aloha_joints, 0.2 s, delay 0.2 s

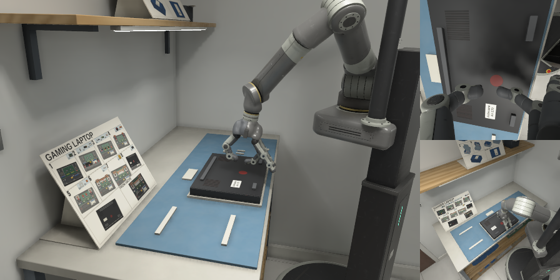R joints -100 49 -57 129 66 42 126, 352 329 93, 12 7 -99, -86 -49 -14, 25, tips 0 -25 158, 30 122 159, 0 23 160, -30 125 157. Torso joints 872. Base. Camera -390 1315 593, 64 -70 -32, -73 -68 2
[-1.753, 0.856, -0.998, 2.260, 1.156, 0.741, 2.191, 0.16, 0.000, -0.025, 0.158, 0.030, 0.122, 0.159, 0.000, 0.023, 0.160, -0.030, 0.125, 0.157, 0.872, 0.000, 0.000, 0.000]

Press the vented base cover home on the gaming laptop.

[-1.753, 0.856, -0.998, 2.259, 1.154, 0.743, 2.192, 0.00, 0.000, 0.022, 0.168, 0.030, 0.051, 0.190, 0.000, 0.017, 0.185, -0.030, 0.048, 0.190, 0.872, 0.000, 0.000, 0.000]
